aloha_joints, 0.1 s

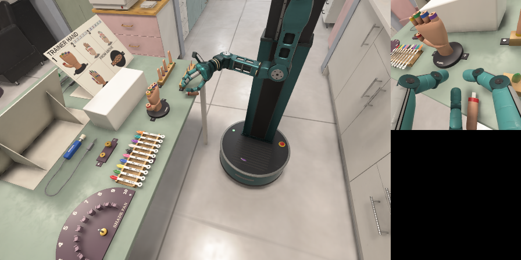R joints 93 -8 103 96 -69 61, 260 -389 937, 63 -64 -44, -66 -15 -73, 27, tips 0 -22 152, 19 11 153, -19 11 152. Torso joints 705. Base. Camera 922 9 1556, -54 -30 -79, -41 91 -7
[1.620, -0.137, 1.802, 1.679, -1.202, 1.071, 0.19, 0.000, -0.022, 0.152, 0.019, 0.011, 0.153, -0.019, 0.011, 0.152, 0.705, 0.000, 0.000, 0.000]

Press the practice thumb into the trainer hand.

[1.620, -0.136, 1.672, 1.821, -1.295, 0.829, 0.19, 0.000, -0.023, 0.153, 0.019, 0.011, 0.153, -0.019, 0.012, 0.153, 0.705, 0.000, 0.000, 0.000]
